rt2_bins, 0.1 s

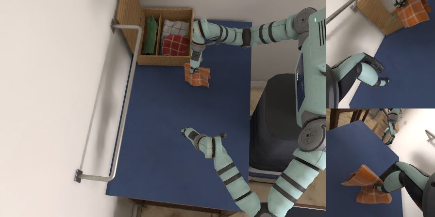R 503 -114 159, 0 -5 -100, 26 96 -4, 0, tips 11 29 105, 14 41 105, 3 43 104. L 500 192 122, 11 -8 -99, -81 57 -14, 24, tips 13 -21 105, 18 -58 105, 3 -58 105. Base. Camera 455 568 1364, 13 -37 -92, -99 -13 -9

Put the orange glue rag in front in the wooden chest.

0 126 121 129 126 128 118 255 128 128 128 128 128 128 128 128 128 128 128 128 128 128 128 177 128 128 128 128 128 128 128 128 128 128 128 128
